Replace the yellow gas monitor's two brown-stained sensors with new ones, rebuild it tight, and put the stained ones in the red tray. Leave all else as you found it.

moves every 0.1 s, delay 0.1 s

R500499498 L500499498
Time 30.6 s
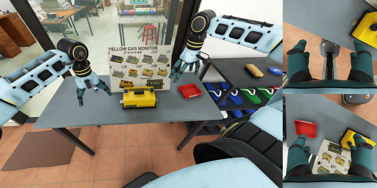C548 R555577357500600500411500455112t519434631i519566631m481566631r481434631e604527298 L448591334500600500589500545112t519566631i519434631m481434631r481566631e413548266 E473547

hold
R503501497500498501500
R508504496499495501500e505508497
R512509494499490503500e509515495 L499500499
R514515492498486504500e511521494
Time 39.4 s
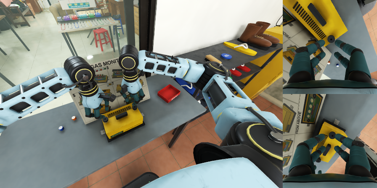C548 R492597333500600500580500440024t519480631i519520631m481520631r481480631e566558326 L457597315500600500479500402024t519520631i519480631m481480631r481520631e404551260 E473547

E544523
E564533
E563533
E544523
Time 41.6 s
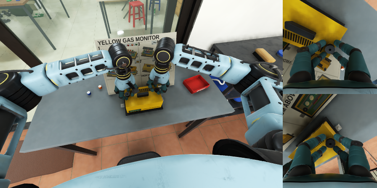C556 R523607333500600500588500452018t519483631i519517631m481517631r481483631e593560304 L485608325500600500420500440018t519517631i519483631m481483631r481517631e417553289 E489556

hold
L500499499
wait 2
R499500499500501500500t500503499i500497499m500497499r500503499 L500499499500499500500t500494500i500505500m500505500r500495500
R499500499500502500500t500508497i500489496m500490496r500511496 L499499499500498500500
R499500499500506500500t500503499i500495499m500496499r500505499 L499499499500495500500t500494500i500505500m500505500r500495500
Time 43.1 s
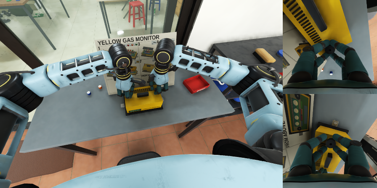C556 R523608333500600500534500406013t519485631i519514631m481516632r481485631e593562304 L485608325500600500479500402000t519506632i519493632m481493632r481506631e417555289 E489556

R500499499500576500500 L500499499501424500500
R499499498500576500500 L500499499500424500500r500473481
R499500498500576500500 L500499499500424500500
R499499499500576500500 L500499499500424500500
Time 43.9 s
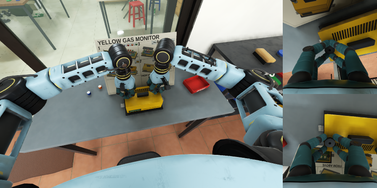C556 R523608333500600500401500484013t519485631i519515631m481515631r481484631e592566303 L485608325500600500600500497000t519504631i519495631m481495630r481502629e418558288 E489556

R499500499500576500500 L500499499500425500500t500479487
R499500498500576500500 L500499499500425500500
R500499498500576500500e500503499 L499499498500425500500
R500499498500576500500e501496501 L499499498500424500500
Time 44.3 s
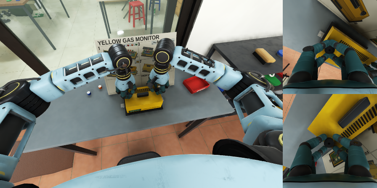C556 R523608333500600500425500566013t519485631i519515631m481515631r481484631e591569303 L485608325500600500567500575000t519504631i519495631m481495631r481502629e418562288 E489556

R500499499501576500500 L499499498500424500500
R499499499501576500500 L500499498500424500500
R499499498501576500500e499500500 L500499498500424500500e502501501
R499499498500576500500e500497501 L500499498500424500500
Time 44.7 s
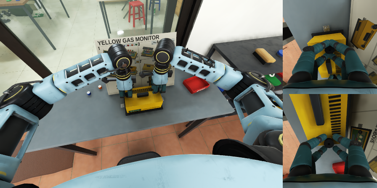C556 R523608333500600500504500600013t519485631i519515631m481515631r481484631e591568302 L484608325500600500485500599000t519504631i519495631m481495631r481501629e419564287 E489556

R500499498500576500500 L500498498500425500500
R500500499500576500500 L500499498500425500500
R500500499501574500500 L500499498500427500500
R500500499501564500500e497506499 L500499498500436500500
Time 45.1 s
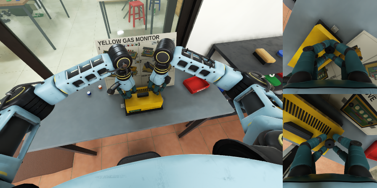C556 R523608332500600500579500561013t519485631i519515631m481515631r481484631e591569302 L485608325500600500415500552000t519504631i519495631m481494631r481501629e420566286 E489556

R500499498501551500500 L500499498500449500500
R500499498500534500500 L500499498500465500500
R500499498500522500500 L500499498500478500500
L500499498500488500500
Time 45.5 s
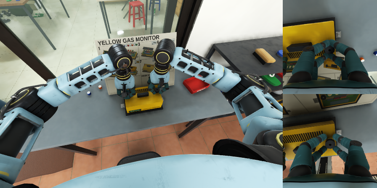C556 R523608332500600500600500501013t519485631i519515631m481515631r481484631e591571302 L484608325500600500400500490000t519504631i519495631m481494631r481500628e421568286 E489556

R500499499500505500500 Lr500477484
hold
hold
hold
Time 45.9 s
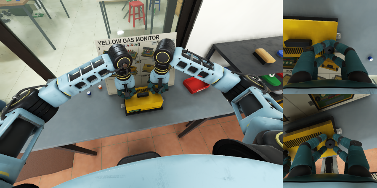C556 R523608333500600500600500491013t519485631i519515631m481515631r481484631e591571302 L484608325499600500402499479000t519504631i519495631m481494631r481500628e421569286 E489556

hold
R500500498500499500500t500506499i500496500m500495500r500506499 L501499499500502499500t499480488i500528481r500478485
R500500499500497500500t500506499 L501499499500503499500t499487491i500520487m500522485r500486490
R500500499500494500500t500505500i500496500r500506500 L501498498500507500500t499500497i500504496m500505495r500502499
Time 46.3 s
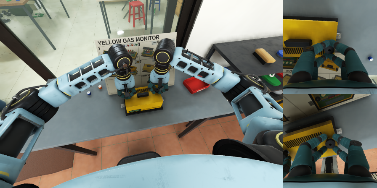C556 R523608332500600500600500491009t519488631i519513631m481514631r481487631e591571302 L484608325500600500402500480000t519504631i519495631m481494632r481500628e421569286 E489556

R500499499500490500500t500504500i500496500m500495500r500505500 L501498498500511500500t500509500i500492500m500493499r500513503
R500499499500482500500t500504500i500496500m500500501r500499500 L501498498500519500500t500510501i500491501m500491500r500514503
R500499498501471500500t500505500i500496500m500501500r500499500 L500498498500529500500m500489502r500514503
R500499499501455500500i500496500 L499499499500546500500r500512502
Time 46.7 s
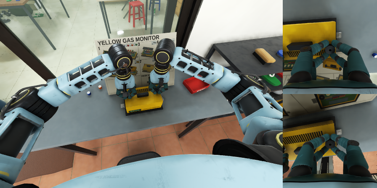C556 R523608332500600500600500505000t519493631i519509631m481511632r481489632e590571302 L485608325500600500400500494008t519513631i519489630m481489630r481510630e421568286 E489556

R499499499500440500500t500501500i500497500m500498499r500502499 L499500500500561500500m500498500r500506501
R499499499500430500500t500505497i500490496m500488496r500511496e503490503 L499500500500571500500r500501500
R499499499500425500500t500513493i500479489m500476489r500523489 L499499499500574500500i500499500m500501500r500498500
R500499499500424500500t500520488i500470480m500469481r500531481 L500499498500575500500
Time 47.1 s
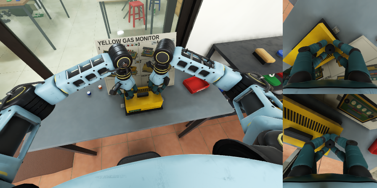C556 R523608332500600500574500567000t519495631i519507631m481508630r481491631e591569302 L485608325500600500419500558013t519515631i519486631m481485631r481517631e420565287 E489556

R499499499500424500500 L499499499500575500500
R499498500500424500500 L499500499500576500500
R499498500500424500500m500476484 L499500499500576500500
R499498500500424500500 L499499499500576500500
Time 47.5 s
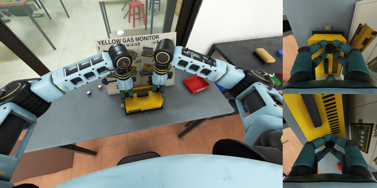C556 R523608332500600500496500600000t519498629i519505630m481502628r481495629e592566303 L484608325499600500493500600014t519515631i519485631m481485631r481515631e419562288 E489556

R499498499500424500500e502491502 L500499499500576499500
R499498499500424500500 L499499499500575499500
R499498499500424500500 L499500499500575500500
R499498499500424500500 L499500499500575500500
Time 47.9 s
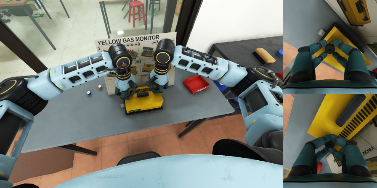C556 R523608332500600500420500561000t519499629i519505631m481502628r481494630e593564303 L485608325500600500572500569014t519515631i519485631m481485631r481515631e418559288 E489556

R499498499500424500500 L500499499500576500500
R499499499500424500500 L500499499500576500500
R499499499500424500500 L499499499500576500500
R499499499500424500500e500492502 L499500499500575500500
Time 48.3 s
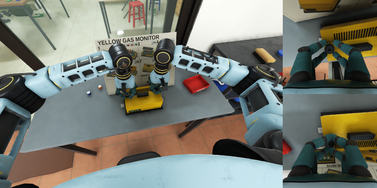C556 R523608332500600500403500477000t519500628i519506631m481501628r481493630e593562304 L485608325500600500599500489014t519515631i519485631m481485631r481515631e418556288 E489556

R499498500500424499500r500528482 L499499499500575500500
R499498500500424499500 L499499499500575499500
R499498499500424500500i500470480 L499499499500576499500
R499499499500424500500 L499500499500576500500
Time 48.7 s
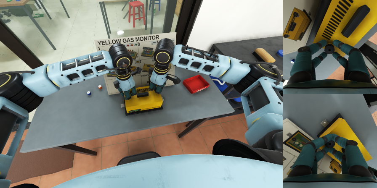C556 R523608332500600500455500410000t519500628i519508632m481501628r481493630e593560304 L485608325500600500555500417014t519515631i519485631m481485631r481515631e417554289 E489556

R499499499500424500500i500469479 L499500499500576500500
R499499499500424500500 L499500499500576500500
R499499499500426500500t499514492e501495501 L499499499499573500500
R499499499500436500500 L499499499500563500500
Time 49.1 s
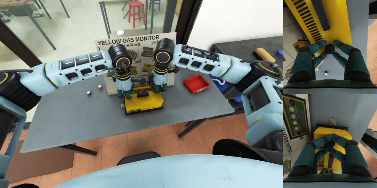C556 R523608332500600500540499409000t519500628i519509632m481500628r481493631e593559304 L484608325500600500471500404014t519515631i519485631m481485631r481515631e417553289 E489556

R499499499501449500500 L500499499500551500500
R499499499500465500500 L500500499500535500500
R499499499500478500500 L499500499500522500500
R499499499500489500500 L499500499500511500500
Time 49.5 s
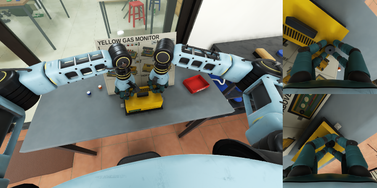C556 R523608332500600500584500445000t519500628i519509632m481499627r481493631e593557305 L485608325500600500424500435014t519515631i519485631m481485631r481515631e417552289 E489556

Rr500529480
Rr500530480
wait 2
R499499500500501500500t499512493i500471481m500482488r500528482 L499499499500499500500t500495500i500505500m500505500r500495500
R499499500500503500500t499501499i500484491m500495496r500516491 L499499499500498500500
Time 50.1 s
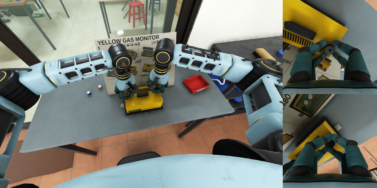C556 R523608332500600500587500451000t519500628i519509632m481499627r481491632e593557305 L485608325500600500420500440014t519515631i519485631m481485631r481515631e417552289 E489556

R499499499500506500500t499489502i500500497m500510502r500500497 L499499499500495500500t500495500i500505500m500505500r500495500
R499499499500511500500t499485503i500506499m500515503r500494499 L499500499500490500500t500495500i500505500m500505500r500495500
R500499499500519500500m500514504r500491501 L500500499500481500500t500495500i500505500m500505500r500495500
R500499499500529500500t500491502i500506500m500513503r500492502 L500500498500471500500t500495500i500505500m500505500r500495500
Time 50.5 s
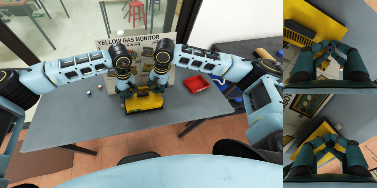C556 R523608332500600500584500446001t519493629i519510631m481505628r481492629e593557305 L485608325500600500423500436003t519509631i519490631m481490631r481510631e417552289 E489556

R500500499500545500500t500497501i500503500 L500499498500455500500t500498499i500502499m500502499r500498499
R500500499500560500500m500502500e500501500 L500499498500440500500t500494497i500508496m500508496r500492496
R500500499500570500500 L499499499500430500500t500490495i500514493m500515493r500486493
R500499498500574500500 L500499499501426500500t500488494i500517491m500518491r500484492
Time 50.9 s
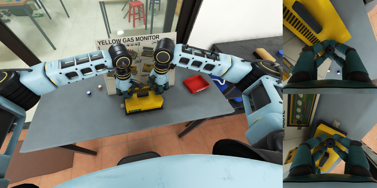C556 R523608332500600500552500415015t518484631i519515631m481517631r481485631e593558304 L485608325500600500459500409000t519506631i519493631m481493631r481506631e417552289 E489556

R500499498500575500500m500499500 L500499499501424500500t500489495i500516492
R499499498500576500500 L500499499501424500500
R499499499500576500500 L500499499500424500500
R499499499500576500500e498503500 L500499499500424500500e502508500
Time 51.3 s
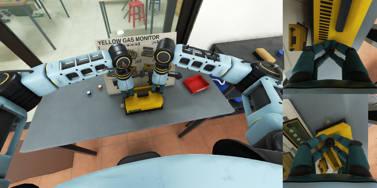C556 R523608332500600500469500405015t518485631i519515631m481516631r481485631e594559304 L485608325500600500543500410000t519505631i519494630m481494631r481505630e417554289 E489556

R500500499500576500500 L500499499500424500500
R500500499500576500500 L500499498500424500500
R500500499500575500500 L500499498500425500500
R500499499500575500500 L500499499500425500500
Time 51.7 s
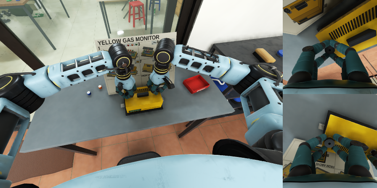C556 R523608332500600500407500463015t518485631i519515631m481515631r481485631e593561304 L485608325500600500597500475000t519505631i519494630m481494631r481505630e418556288 E489556

R500499499500575500500 L500499499501425501500
R500499499500576500500e498504500 L500499498501424501500
R500500499500576500500 L500499498500424500500
R500499499500576500500 L500499499500424500500
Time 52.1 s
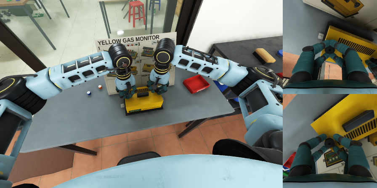C556 R523608332500600500412500548015t518485631i519515631m481515631r481485631e593563303 L485608325500600500581500558000t519505631i519494630m481494631r481505630e418558288 E489556

R500499498500575500500 L500500499500424500500
R500499498500575500500 L500500498500424500500
R500500499501575500500e498506499 L500499498500424500500
R499500499500576500500 L500499499500425500500e503512498
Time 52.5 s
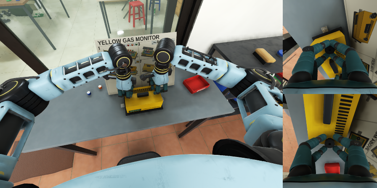C556 R523607332500600500480500598015t518485631i519515631m481515631r481485631e592565303 L485608325500600500507500600000t519505631i519494630m481494631r481505630e418560288 E489556

R499500499500576500500 L500500499500425500500
R500499498500576500500 L500500499500424500500
R500499499501576500500 L500500499500424500500
R500499499501573500500e497506499 L500500498500426500500
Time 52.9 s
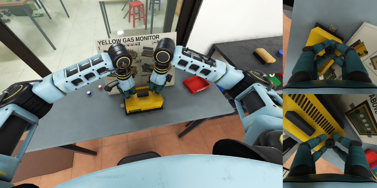C556 R523608332500600500563500578015t518485631i519515631m481515631r481485631e592567303 L485608325500600500428500569000t519505631i519494630m481494631r481505630e419564287 E489556

R500500499500563500500 L500499499500436500500
R500500499500550500500 L500500498500449500500
R500500499500535499500 L500500499500465500500
R499499498500522499500 L500500499500478500500
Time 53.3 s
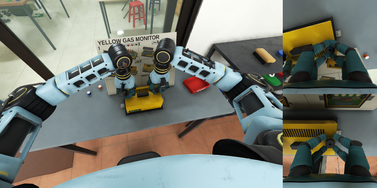C556 R523608332500600500599500513015t518485631i519515631m481515631r481485631e591570302 L485608325500600500400500500000t519505631i519494630m481494631r481505630e420567286 E489556

R499499498500512500500 L500500499500489500500
R500499499500505500500 Lt499492497i500511495m500512495r500490495
hold
hold
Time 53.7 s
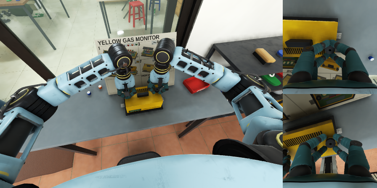C556 R523608332500600500600500492015t518485631i519515631m481515631r481485631e591570302 L485608325500600500402500480000t519505631i519494630m481494631r481505630e421568286 E489556

Li500512495m500513494r500489495
Lt500491496i500514494m500514493r500487494
R500500498500499500500t500505500i500496500m500495500r500505500 Lt500496498i500506498m500507497r500494498
R500500498500498500500 L500500499500501500500t500501500i500499500m500499500r500501500
R500500499500496500500t500506500i500496500r500505500 L500500498500504500500t500509500i500491500m500491500r500509500
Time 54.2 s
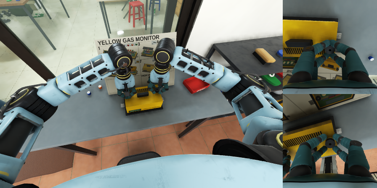C556 R523608332500600500600500493011t518487631i519514631m481514631r481486631e590570302 L485608325500600500402500480000t519506631i519494631m481494631r481506631e420568287 E489556

R499499499500493500500t500506500i500496500m500495500r500506500 L499500498500507500500t500509500r500509500
R499499499500486500500t500506500i500496500m500495500r500505500 L499500499500514500500r500509501
R499499499500477500500t500505500i500496500m500495500r500506500 L499499499500523500500
R500499499500463500500i500496500m500495500 L500499499500537500500r500502500
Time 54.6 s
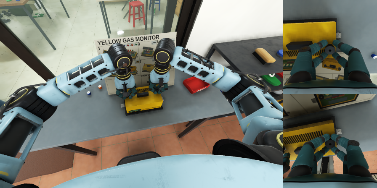C556 R523608332500600500600500503000t518494631i519509631m481509631r481492631e590570302 L485608325500600500400500490013t519515631i519486631m481486631r481514631e420567286 E489556

R500499499500447500500i500495500 L500499499500553500500
R500499499500434500500t500504498i500496498m500496498r500505497e504490502 L499499499500566500500
R499499499500427500500t500507496i500490495m500490495r500512494 L499500499500573500500
R499499499500425500500t500511494i500485492m500485492r500517491 L499499499500575500500
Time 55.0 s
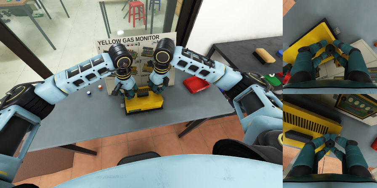C556 R523608332500600500580500560000t519495631i519508631m481506631r481493632e591569303 L485608325500600500413500549014t519515631i519485631m481485631r481515631e420565287 E489556

R499499499500425500500i500484492m500484492r500518491 L499499499500575500500
R500499500500424501500t500510495m500485492 L500499499500575500500
R500499500500424501500 L499500499500576500500
R499499500500424500500 L499499499500576500500
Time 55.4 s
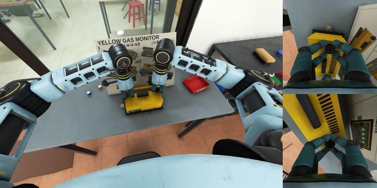C556 R523608332500600500505500600000t519496630i519507631m481505631r481494631e592566303 L485608325499600500482500598014t519515631i519485631m481485631r481515631e418562288 E489556

R499499500500424500500e500491503 L499499499500576499500
R499499500500424500500 L500499499500575500500
R499498500500425500500 L500500499500575500500
R499499499500425500500 L499500499500576500500
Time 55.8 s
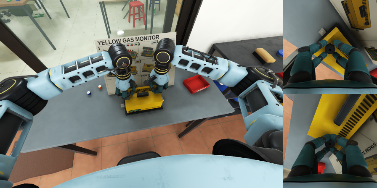C556 R523608332500600500426500568000t519496630i519507631m481505631r481494631e593563304 L485608325500600500564500577014t519515631i519485631m481485631r481515631e418559288 E489556

R499499499500425500500 L499499499500576500500
R499499499500424500500 L499499499500576500500
R499499499500424500500 L499499499500575499500
R499498499500424500500e500492502 L499500499500575499500
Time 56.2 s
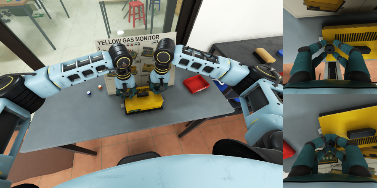C556 R523608332500600500401500487000t519496630i519507631m481505631r481494631e593562304 L485608325499600500600501500014t519515631i519485631m481485631r481515631e418556288 E489556

R499498499500424499500 L499500499500575500500
R499499499500424499500 L499500499500576500500
R499499499500424500500 L499499499500576500500
R499499499500424500500 L499499499500576500500
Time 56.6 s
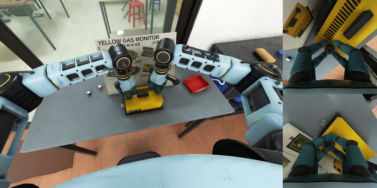C556 R523608332500600500446500416000t519496630i519507631m481505631r481494631e593560304 L485608325500600500564500423014t519515631i519485631m481485631r481515631e417554289 E489556

R499499499500424500500 L499499499500576500500
R499499499500424500500 L499499498500575500500
R499499499500424500500e499493502 L500499499499575500500
R499499499500431500500 L500500499499569500500
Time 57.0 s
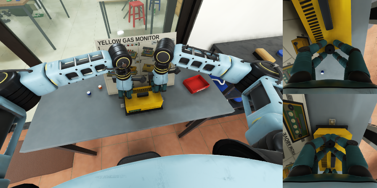C556 R523608332500600500531500405000t519496630i519507631m481505631r481494631e593559304 L484608325500600500482500402014t519515631i519485631m481485631r481515631e417553289 E489556

R499498499501442500500 L500500499500558500500
R499499499500458500500 L499500499500543500500
R499499499500472500500 L499499499500528500500
R500499499500484500500 L499499499500516500500
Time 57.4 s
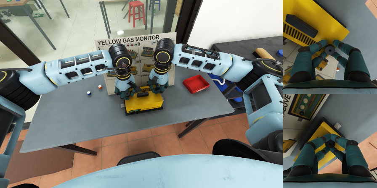C556 R523608332500600500582500443000t519496630i519508631m481505631r481494631e593557305 L485608325500600500426500433014t519515631i519485631m481485631r481515631e417552289 E489556

Rt500507497i500489495m500490495r500512494
hold
hold
L500500499500500500500
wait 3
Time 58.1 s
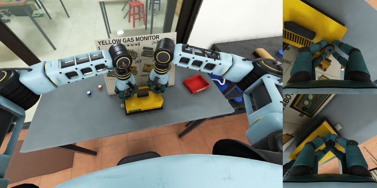C556 R523608332500600500587500451000t519496631i519508631m481506631r481494631e594557305 L485608325500600500420500440014t519515631i519485631m481485631r481515631e417552289 E489556

Rt500506497i500491496m500491496r500510495 L499499499500499500500t500495500i500505500m500505500r500496500
R499499499500502500500t500499499i500497498m500498498r500503497 L499499499500498500500
R499499499500505500500t500491500i500505500m500506500r500494499 L499499499500494500500t500495500m500505500r500496500
R499499499500510500500t500489500i500507500m500509500r500491500 L500499499500490500500t500494500i500505500m500505500r500496500
R500499499500518500500 L500500498500481500500t500495500i500505500m500505500r500496500
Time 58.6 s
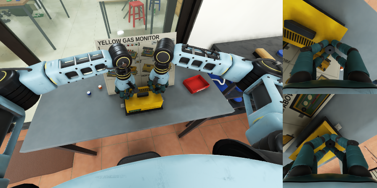C556 R523608332500600500585500448001t519492630i519509631m481508630r481492630e594557305 L485608325500600500422500437005t519510631i519490631m481490631r481512631e417552289 E489556

R500499499500529500500m500507501 L500500498500471500500t500495500i500505500m500505500r500496500
R500499499500546500500m500503500 L500500498500455500500i500504500m500504500r500496500
R500499499501560500500m500501500 L499499499501440500500r500496501
R499500498501570500500e500501500 L499499499501430500500t500496498i500505498m500505498r500497499
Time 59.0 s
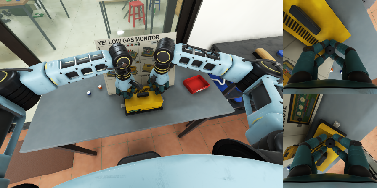C556 R523607332500600500560500420014t519485631i519515631m481515631r481485631e594558304 L485608325500600500450499413000t519507632i519493632m481493632r481507631e417552289 E489556

R499500498500574500500 L499499499501426500500t500492496i500511495m500512494r500492496
R500500499500576500500 L500499499500425500500t500488494i500516491m500517491r500487492
R500499499500576500500 L500499499500424500500t500488494i500517491m500518491r500486492e501509499
R500499499500576500500 L500499499500424500500
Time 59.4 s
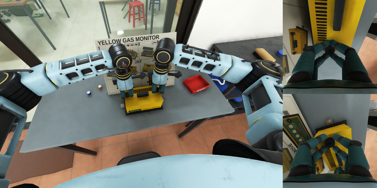C556 R523607332500600500480500402014t519485631i519515631m481515631r481485631e594558304 L485608325500600500532500405000t519505631i519494631m481494631r481506630e417553289 E489556

R499499499500575500500 L500499498501424500500
R500499499500576500500 L500499498501424500500
R500500499500576500500 L500499498501424500500
R500500499500576500500 L500499499500424500500
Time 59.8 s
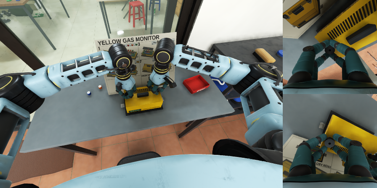C556 R523607332500600500412500453014t519485631i519515631m481515631r481485631e593560304 L485608325500600500594500465000t519505631i519494631m481494631r481505630e418556288 E489556

R500500498500575500500e498504500 L500499499500425500500
R500499498500575500500 L500499499500425500500
R499499499500576500500 L500499499500425500500
R499499499500576500500 L500499499500424500500
